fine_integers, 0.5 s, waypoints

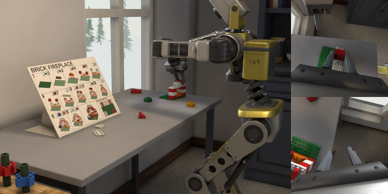R 494 -348 72, 21 10 -97, 43 -90 0, 50. L 407 -219 98, -8 -50 -86, -99 16 0, 31. Base. Camera -439 1731 479, 47 -86 -22, -88 -48 0
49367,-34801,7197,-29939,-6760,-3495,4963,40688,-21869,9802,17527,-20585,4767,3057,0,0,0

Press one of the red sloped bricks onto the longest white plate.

49365,-34804,7195,-29940,-6760,-3494,4963,40809,-21267,9596,17547,-20521,4631,0,6,3,2
